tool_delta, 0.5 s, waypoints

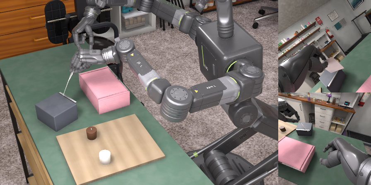R -234 845 1528, 21 88 -42, -89 0 -45, 14, tips 15 27 125, 15 67 126, 6 44 75, -10 40 66, -21 39 59. L -250 810 1288, -63 78 -6, 77 63 6, 0, tips 15 -42 122, 17 -54 124, 7 -45 63, -10 -41 57, -22 -42 51. Base. Camera 988, 0 58 82, 100 0 0

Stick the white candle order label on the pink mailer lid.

R500500501500500500499t500500500i500500500m500500500r499500499l500500500 L531529478499528535501t501494498i501505498m500500500r499498499l500500500 B500501500
